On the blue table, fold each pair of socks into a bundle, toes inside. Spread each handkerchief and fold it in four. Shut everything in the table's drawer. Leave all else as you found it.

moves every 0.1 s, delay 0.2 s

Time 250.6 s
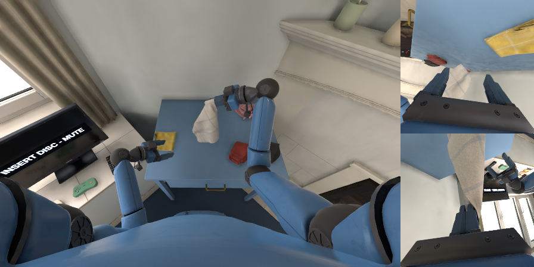C557 R507616362419552525471500404005e554640289 L456672336567557548442500581080e446654235 E500556

hold
hold
hold
hold
hold
hold
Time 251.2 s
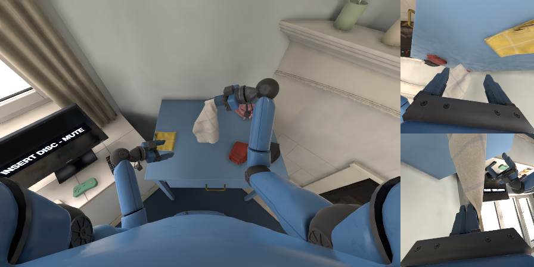C557 R507616362419552525471500404005e554640289 L456672336567557548442500581080e446654235 E500556

hold
hold
R502499502504499498500 L498500500
R505498505507497496500 L496500500499500501497
R507497507510496496500 L495500501
R508497509511496495500 L494500501500499501500
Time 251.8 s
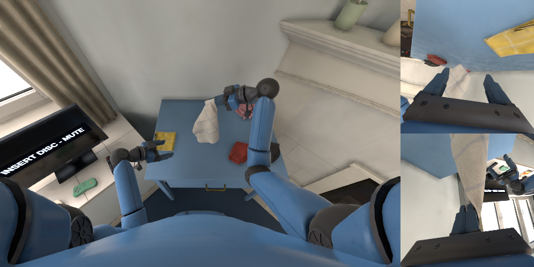C557 R508616363419553526472505404005e554640289 L456672336567557548442500581080e446654235 E500556

R509496510512495494500 L494499501
R510495510513495494500 L494499501500499500500
R510495510514495493500 L493500501499499500500
R510496511515494493500 L492500501499499501496
R510496512516494493500 L492500501
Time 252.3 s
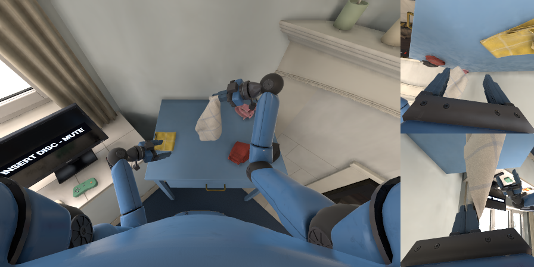C557 R513614368422555531482528406005e555638292 L453672336566558548441500581077e446654236 E500556

R511496512516494493500 L493500500500499501500
R511496511516494492500 L492500500
R512496511516494492500 L492499501499499501500
R511496511515494493500 L492499501
R510497512515494493500 L493500501499499501496
